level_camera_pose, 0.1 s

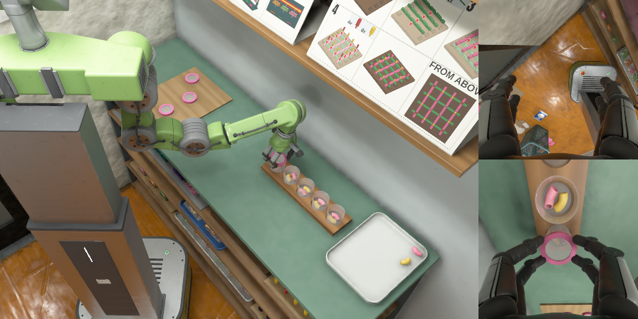R 121 1260 1027, -9 99 11, -78 0 -63, 42, tips 19 -29 146, 18 30 146, -18 29 146, -18 -29 146. L -848 1266 1180, 0 100 0, 100 0 -2, 126, tips 18 74 147, 18 -74 147, -18 -74 147, -18 74 147. Base. Camera 1333, -1 78 63, 100 1 0
R530815507491599511422500437042t500500500i500500500m500500500r500500500 L288816545500600500600500498126t500500500i500500500m500500500r500500500 B500500500

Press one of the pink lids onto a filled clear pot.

R530816507495600506422500437027t498519494i502471490m502471490r502527491 L288817545500600500600500498126
